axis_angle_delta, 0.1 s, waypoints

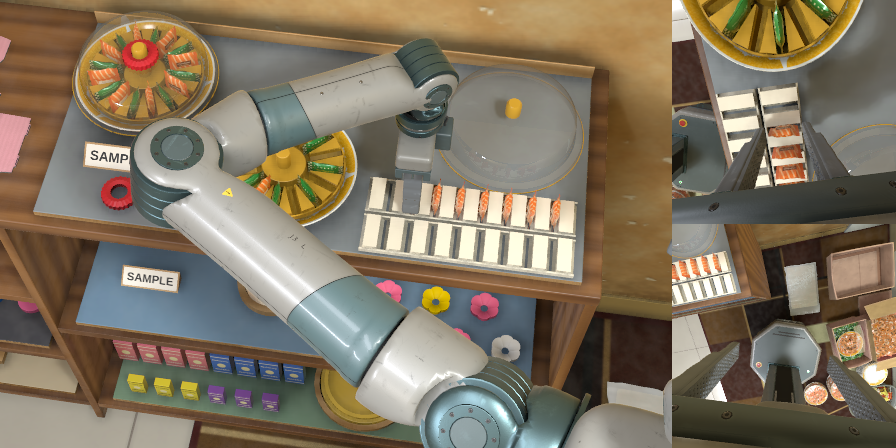R 356 65 1145, 0 0 -100, 0 -100 0, 128. L 448 490 870, 0 0 -100, 94 34 0, 53. Base. Camera -352 167 2213, 44 25 -86, 47 -88 -1

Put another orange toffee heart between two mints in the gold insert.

right position: 0.0 -0.1 0.0; rotation: 0.66 -0.75 0.06 0.1
left position: 0.0 0.0 0.0; gripper: 5.0
base: 0.0 0.0 0.0
